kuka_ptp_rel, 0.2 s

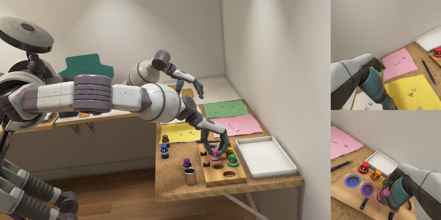R joints -39 127 50 97 60 -46 75, 840 -356 70, 0 1 -100, 98 -21 0, 18, tips 21 37 153, 30 77 154, 5 75 154. L joints 90 20 -43 96 29 -98 42, 854 47 187, 0 0 -100, -100 0 0, 119, tips 22 14 152, 30 -130 154, 6 -130 154. Torso joints 375. Base. Camera 414 -1594 759, 17 92 -34, 97 -23 -13

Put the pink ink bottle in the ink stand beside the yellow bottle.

R: GRIP(19.6)
R: SET_thumb({thumb_x 0.0, thumb_y -7.1, thumb_z 1.0})
R: SET_index({index_x 0.1, index_y 6.1, index_z 1.1})
R: SET_middle({middle_x -0.9, middle_y 3.1, middle_z 0.1})
